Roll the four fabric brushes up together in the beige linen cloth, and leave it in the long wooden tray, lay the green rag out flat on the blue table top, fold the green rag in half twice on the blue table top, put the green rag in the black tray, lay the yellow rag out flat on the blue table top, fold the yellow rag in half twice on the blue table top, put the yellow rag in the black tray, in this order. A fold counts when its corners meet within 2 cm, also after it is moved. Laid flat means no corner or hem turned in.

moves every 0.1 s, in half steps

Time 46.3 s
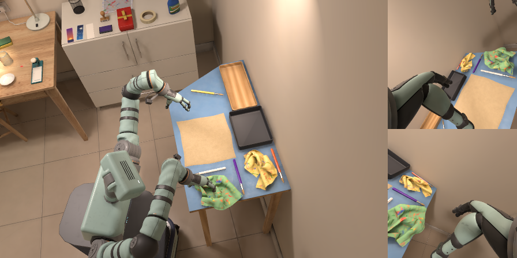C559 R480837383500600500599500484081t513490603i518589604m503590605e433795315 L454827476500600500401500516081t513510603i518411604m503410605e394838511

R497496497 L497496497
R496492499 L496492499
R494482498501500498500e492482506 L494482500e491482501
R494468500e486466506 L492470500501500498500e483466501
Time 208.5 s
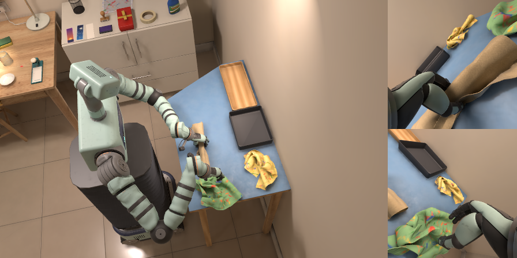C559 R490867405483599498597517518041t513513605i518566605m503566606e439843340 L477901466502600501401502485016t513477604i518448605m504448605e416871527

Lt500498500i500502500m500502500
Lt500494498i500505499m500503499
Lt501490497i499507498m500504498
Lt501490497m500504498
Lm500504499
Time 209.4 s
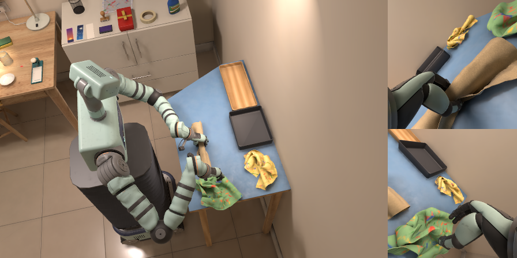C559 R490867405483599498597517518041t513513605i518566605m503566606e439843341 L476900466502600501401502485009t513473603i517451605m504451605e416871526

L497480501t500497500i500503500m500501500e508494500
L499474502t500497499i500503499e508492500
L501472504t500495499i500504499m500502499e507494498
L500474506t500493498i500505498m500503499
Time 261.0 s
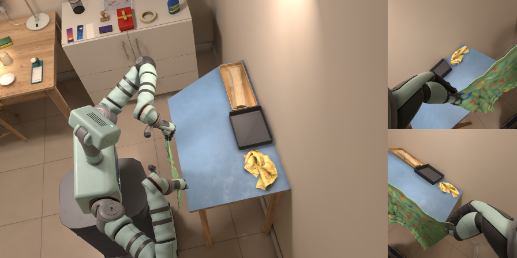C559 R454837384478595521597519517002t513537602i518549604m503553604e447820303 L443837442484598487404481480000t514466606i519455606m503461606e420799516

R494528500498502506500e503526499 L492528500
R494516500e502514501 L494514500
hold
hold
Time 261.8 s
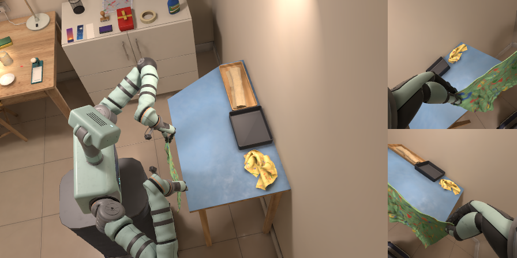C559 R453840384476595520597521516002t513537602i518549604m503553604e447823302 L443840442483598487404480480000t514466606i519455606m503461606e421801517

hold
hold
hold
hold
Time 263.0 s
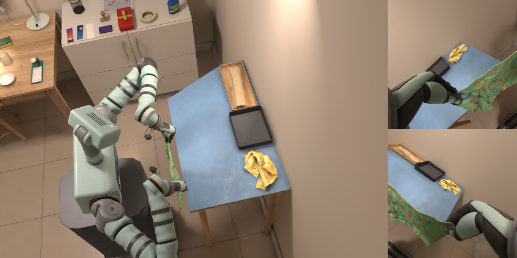C559 R453840384476595520597520516002t513537602i518549604m503553604e447823302 L443840442483598487404480480000t514466606i519455606m503461606e421801517

hold
hold
hold
hold
hold
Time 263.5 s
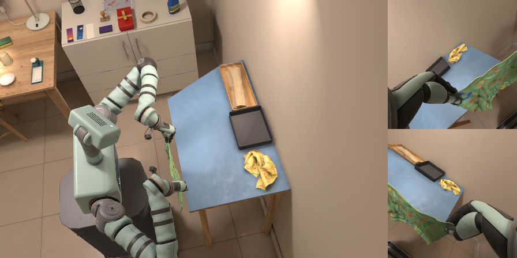C559 R453840384476595520597520516002t513537602i518549604m503553604e447823302 L443840442483598487404480480000t514466606i519455606m503461606e421801517

R506506502 L505506504499500502500
R514514502499502502500 L513514506
R520522504 L520522508499500502500
R525526506497502501500 L524526510499500502500
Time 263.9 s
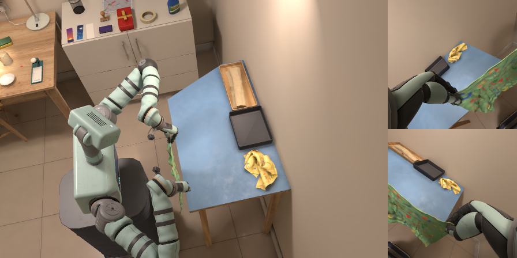C559 R457844384476595520596522515002t513537602i518549604m503553604e448826303 L446844443481597487404479480000t514466606i519455606m503461606e422805518

R527528506497502501500 L526530510499500502500
R527530506499502502500e508542515 L528530511499500502500
R530530505499502502500e506546514 L528530511499500502500e510546503
R530530505e504542514 L529530509499500502500
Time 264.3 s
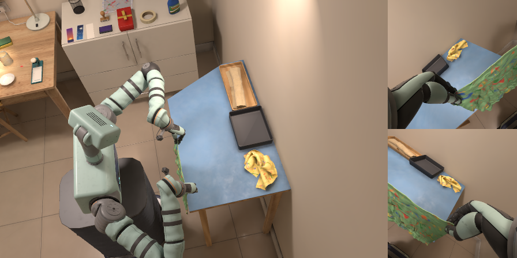C559 R463850385474595520596524514002t513537602i518549604m503553604e450834306 L451850445479597487405477480000t514465606i519455606m503461606e423814519

R530530505498502499500e504540514 L531530508
R530528505498504499500e504538514 L532528506500500500500
R532528506500502500500 L529528507500500500500
R532528506499502502500 L531528508500500500500
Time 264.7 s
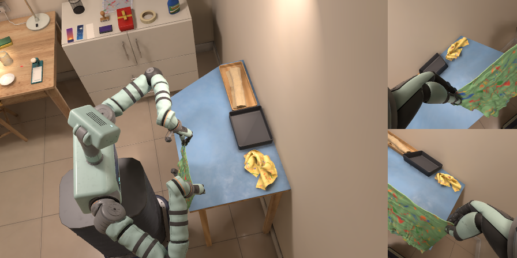C559 R471858387473594519596525512002t513536602i518549604m503553604e450843309 L460858447478597486405475480000t514465606i519455606m503461606e425822519

R532528506 L532528506500500500500
R532526506 L532526506
R532526506 L532526506500500500500
R532526506500502500500e501540523 L531528508499500502500
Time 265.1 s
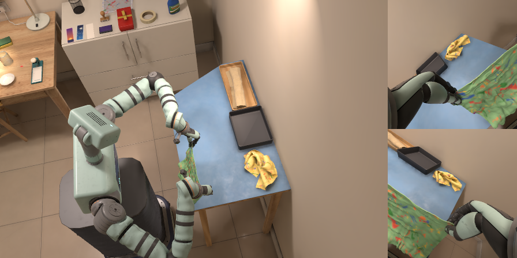C559 R479865388472594519596526511002t513536602i518549604m503553604e451849312 L467865448477596487405474481000t514465606i519455606m503461606e426829517

R532528506 L533528508
R532528506498502499500 L534526506
R532526506497502501500 L532526506500500500500e505538489
R532526506 L531526508
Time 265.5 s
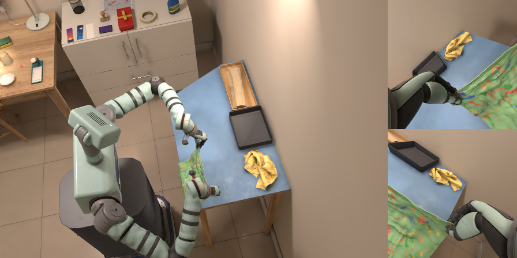C559 R486871389471594518596527510002t513536602i518549604m503553604e451856317 L475871449475596486406473481000t514465606i519455606m503461606e427836515

R531528508 L533528508499500502500
R531528508500502500500 L532528506
R532528506499502502500 L532528506
R532528506499502502500e499526529 L532528506499500502500
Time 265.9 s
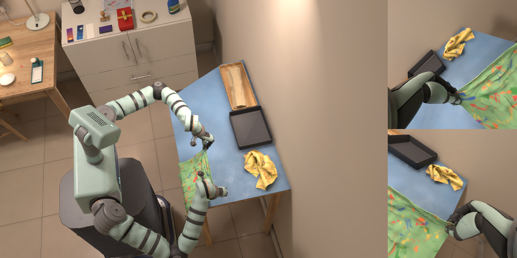C559 R494879391470594518595529509002t513536602i518549604m503553604e451861321 L483879451474596486406471481000t514465606i519455606m503461606e428842512

R532528506499502502500e499524531 L532526506
R532528506499502502500e502518528 L533526508499500502500
R532526506499502502500e504514528 L531526508
R534524506 L533526508499498502500
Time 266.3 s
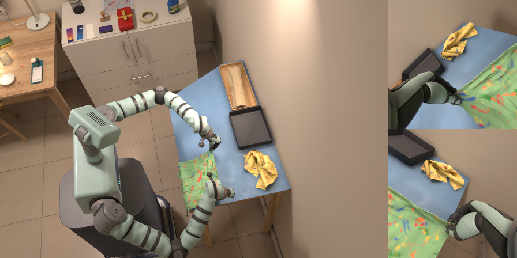C559 R501885392468593518595531508002t513536602i518549604m503553604e451865327 L490885452471595486407469481000t514465606i519455606m503461606e430846509

R536522507499502502500 L534524506
R536522505 L534524506499500502500
R536522505500502500500 L536522507
R536520507499504502500 L537520508499500502500
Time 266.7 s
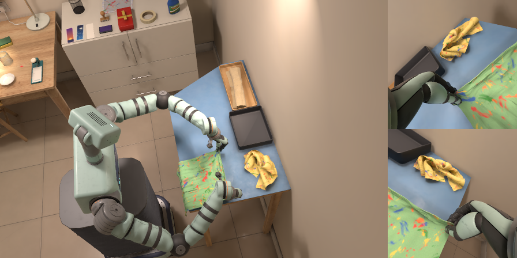C559 R510891394466592518594533506002t513536602i518549604m503553604e453866333 L499891454469594485408467481000t514465606i519455606m503461606e432849503

R534516506 L534516506
R530514505498502499500 L530514505500500500500
R524510503498502499500 L524510505500500500500
R516506503500502500500 L516506503
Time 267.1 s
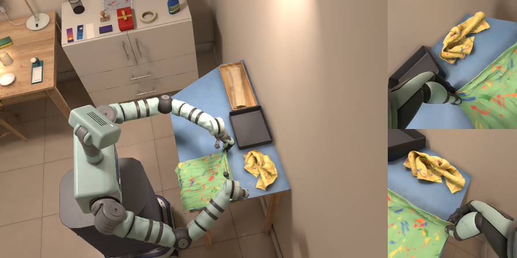C559 R517896395465592518593535504002t513536602i518549604m503553604e455865339 L506896455467593485408465481000t514465606i519455606m503461606e435849497

R508500500 L508500502
hold
L497496501
hold
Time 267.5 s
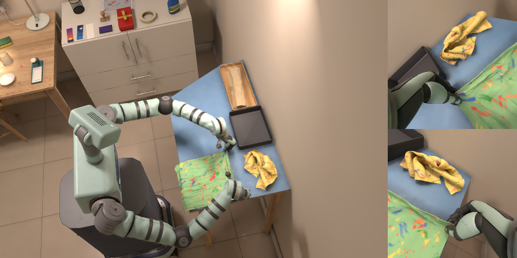C559 R519896395465592518594535504002t513536602i518549604m503553604e456864340 L507896455468593485408465481000t514465606i519455606m503462606e435849496

hold
hold
hold
hold
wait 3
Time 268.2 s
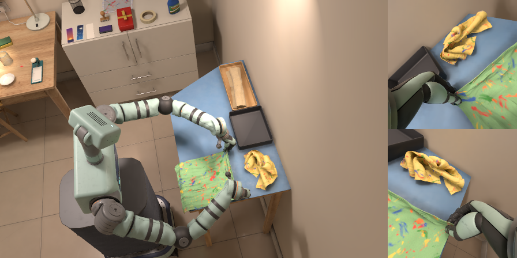C559 R519896395465592518594535504002t513536603i518549604m503553604e456864340 L507896456468593485408465481000t514465606i519455606m503462606e435849496

R502498501 L502496501499502496500
R506500502 L506498502500506492500
R510502501 L508498502502510488500
R514502502 L510500503503512484500
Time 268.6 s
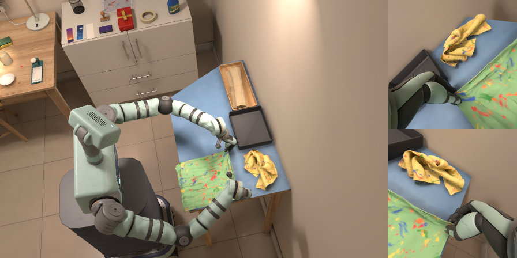C559 R520897396465592518594535504002t513536602i518549604m503553604e456864341 L509896456471595486406469484000t514465606i519455606m503462606e435850497

R516502503499500497500 L511500504503512484500
R514504502 L511498504501512484500
R514502502 L511498504502512482500
R514502502501500498500 L511500504501512484500
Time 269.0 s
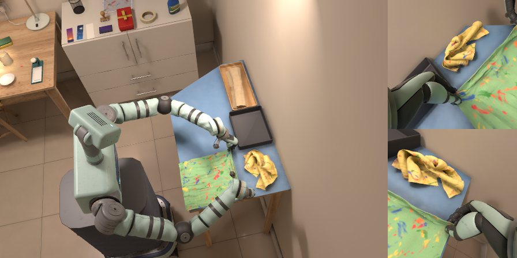C559 R524898396465592518594535504002t513536603i518549604m503553604e457862345 L513897456484598490402483494000t514465606i519455606m503462606e433852499

R510502501 L508500502500510487500
R506500500 L504498501501506490500
L500498500
hold
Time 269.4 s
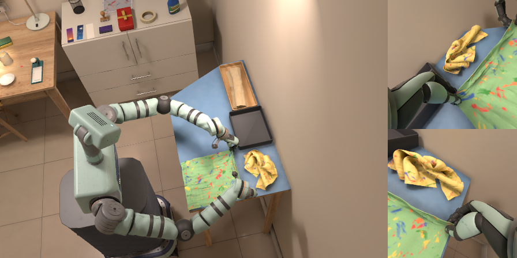C559 R526899397466592518594534504002t513536603i518549604m503553604e458861346 L515898457490599492400490499000t514465606i519455606m503462606e432854500

R498496499
hold
L497496501
R500496500 L499494502
R503496503 L501492504499500497500
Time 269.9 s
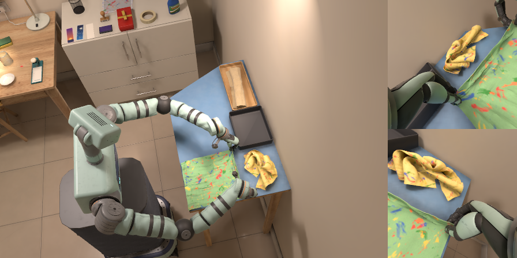C559 R527899397466592518594534504002t513536603i518549604m503553604e458861347 L515897457491599491400490499000t514465606i519455606m503462606e432853500

R505496504 L501492504
R503496503 L501492504501500498500
R501496503 L499494502501500498500
L497496501
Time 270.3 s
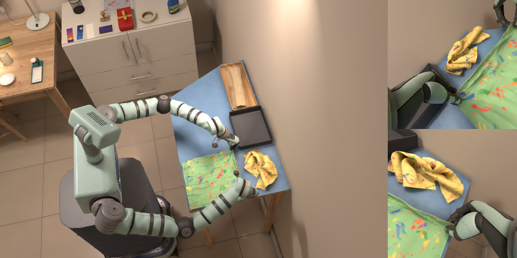C559 R528899398466592518594534504002t513536603i518549604m503553604e459860348 L515897458492599491400492499000t514465606i519455606m503462606e432853500

hold
R496496499
hold
Rt501499500i500499500m500501500 L496496501t499491497i498506498m500499499
R496494499t500491502i500504501m500503501 L494494500t499503499i499494500m500489500
R496492499t500486502i500508501m500504501 L494494500t499511499i499490499m500483500
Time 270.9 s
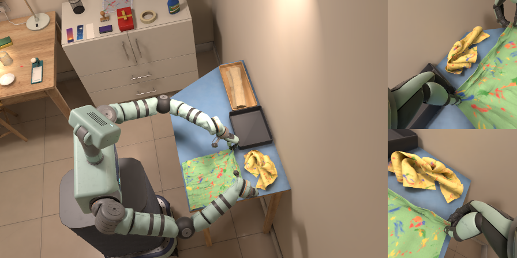C559 R528899398466592518594534504007t513532603i518550605m503554605e459860348 L515896458492599491400492499000t514466605i518453606m503457605e432853501

R498492499i500508501 L494494498t499514498i499487499m500483500
R498492499 L494494498i500491499m501487500
R497492501t500496500 L494494498t500506500i500496500
L494494498t500502500
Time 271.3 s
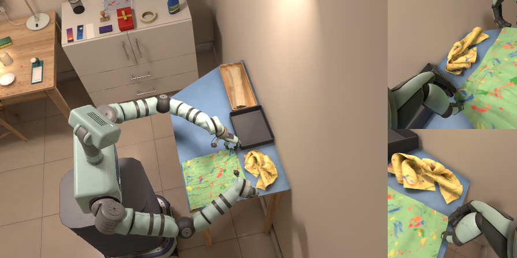C559 R528898398466592518594534504022t513522604i518557605m503557605e459859348 L514896458492599491400492499023t513478604i518443605m504441605e431853501

R496494501 L494494498i500501500m500501500
R496494499 L494496498
Lm499503500
hold
Lm500501500
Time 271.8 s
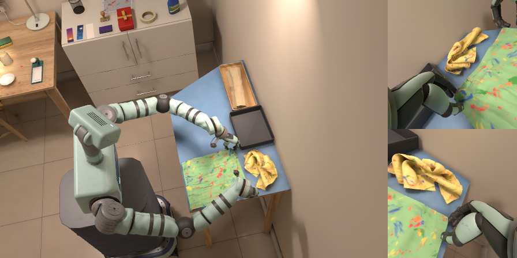C559 R528898398466592518594534504023t513522604i518557605m503557605e459859348 L514896457492599491400492499022t513478604i518444605m503443605e431853502

R498494499t500498500i500503500m500503500 L497494501t500503500i500497500m500497500
R500480500t500492500i500508500m500508500 L496482501t500509500i500491500m500491500
R502464501t500492500i500508500m500508500 L496468499
R498456499 L494458498
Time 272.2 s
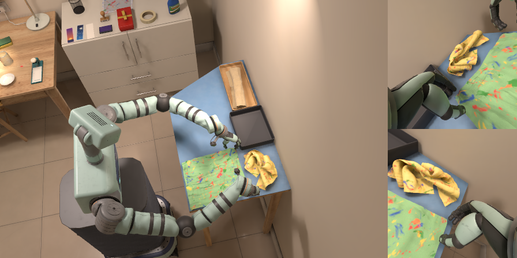C559 R529893398466592518594534504036t513515604i518564605m503564605e460857349 L514891457492599491400492499036t513485604i518436605m503436605e431852502

R492452500499500497500 L490454499
R478450495497496495500 L478452497502498501500
R463452491496492492500 L466456494504494501500
R449456488495488490500 L455460490504492501500
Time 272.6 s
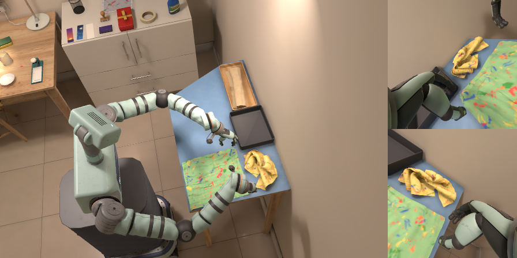C559 R524883397470594514595529507039t512514604i518565605m503565605e460857344 L508882457492599493400492496039t513487604i518435605m503435605e431848505

R438462485493486489500 L445462489504492501500
R432466483493486489500 L441468488503490503500
R429470484493486489500 L441474488505490504500
R433478485492486491500 L445482489505492504500
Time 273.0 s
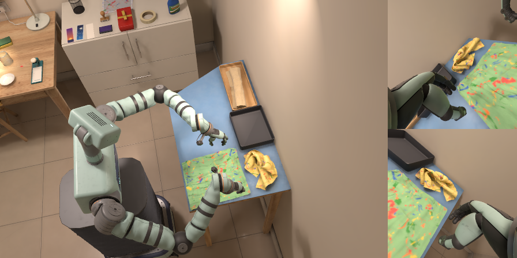C559 R510877393478597506597520516039t512514604i518565605m503565605e456860333 L496876454492600496401491488039t513487604i518435605m503435605e429844510

R435484486494486492500 L447486490503494505500
R437486487494488494500e485506468 L445488489503494505500
R437488487494490494500e486504471 L444488491503494505500
R441490488494490494500e488500471 L447492490501496504500
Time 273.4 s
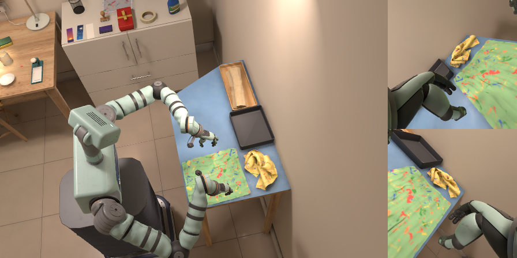C559 R496874390485599500596515523039t512514604i518565605m503565605e453861325 L484874452489599497402489484039t513487604i518435605m503435605e428840513

R447492488495490496500e489498474 L450494491501496504500
R457496491496492499500 L461496492
R466496494496494499500 L470496495501498503500
R480496496 L484496499
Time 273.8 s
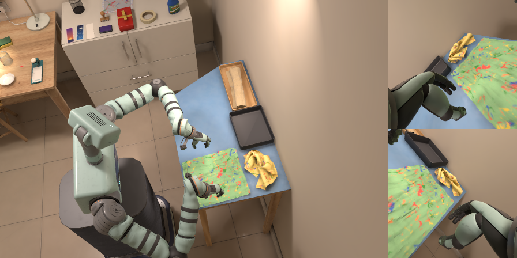C559 R489874388487599497595513528039t512514604i518565605m503565605e451860319 L477874450488599497402487482039t513487604i518435605m503435605e427838515

hold
L498498499
hold
R498498499501500498500t500497500i500502500m500502500 Lt500502500i500498500m500498500
